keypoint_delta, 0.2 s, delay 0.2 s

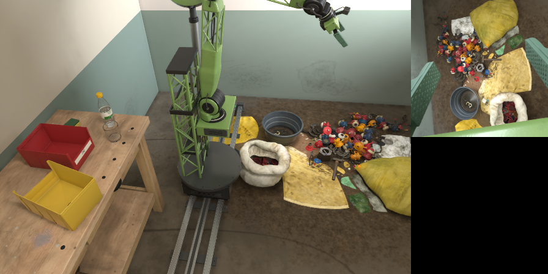R 602 642 1342, 67 74 6, -15 22 -96, 104. Base. Camera 1948, -5 68 73, 100 8 0

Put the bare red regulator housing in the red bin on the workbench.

B500497511
